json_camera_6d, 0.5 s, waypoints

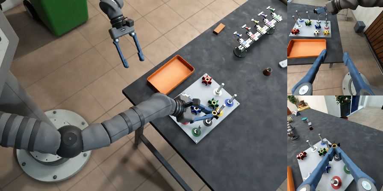R 267 75 1019, 84 17 51, 10 89 -45, 3. L -44 -151 1082, 35 89 29, -87 43 -26, 60. Camera 1846, 4 -45 -89
{"right": {"position": [0.267, 0.075, 1.019], "rotation": [0.530, -0.426, -0.733, 0.096, 0.889, -0.447], "gripper": 0.003}, "left": {"position": [-0.044, -0.151, 1.082], "rotation": [0.357, 0.154, -0.921, -0.865, 0.426, -0.264], "gripper": 0.060}}

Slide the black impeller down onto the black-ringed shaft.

{"right": {"position": [0.266, 0.086, 1.041], "rotation": [0.533, -0.422, -0.734, 0.091, 0.890, -0.446], "gripper": 0.000}, "left": {"position": [-0.044, -0.151, 1.081], "rotation": [0.357, 0.154, -0.921, -0.865, 0.427, -0.264], "gripper": 0.060}}
